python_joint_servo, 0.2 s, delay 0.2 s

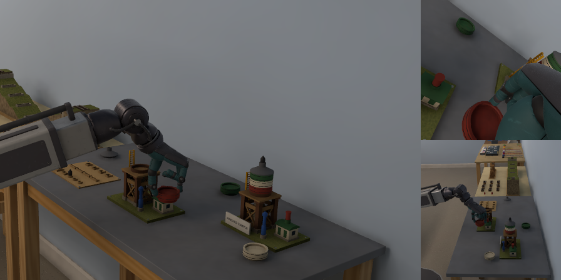R joints 22 106 55 4 -70 -6, 636 -208 101, 0 0 -100, 96 -28 0, 29, tips 15 11 122, 15 78 123, 7 32 72, -8 29 66, -17 31 58. Torso joints 512. Base. Camera -386 -1318 678, 69 66 -28, 70 -71 5
arm.servo_j([0.383, 1.853, 0.055, 0.065, -1.214, -0.098])
arm.gripper.move(0.029)
arm.move_thumb(0.015, 0.011, 0.122)
arm.move_index(0.015, 0.078, 0.123)
arm.move_middle(0.007, 0.032, 0.072)
arm.move_ring(-0.008, 0.029, 0.066)
arm.move_little(-0.017, 0.031, 0.058)
torso.move(0.512)
base.move(0.000, 0.000, 0.000)

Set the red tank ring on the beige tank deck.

arm.servo_j([0.197, 1.930, 0.070, -0.076, -1.300, 0.130])
arm.gripper.move(0.014)
arm.move_thumb(0.015, 0.017, 0.121)
arm.move_index(0.016, 0.070, 0.123)
arm.move_middle(0.007, 0.033, 0.075)
arm.move_ring(-0.009, 0.029, 0.066)
arm.move_little(-0.017, 0.031, 0.061)
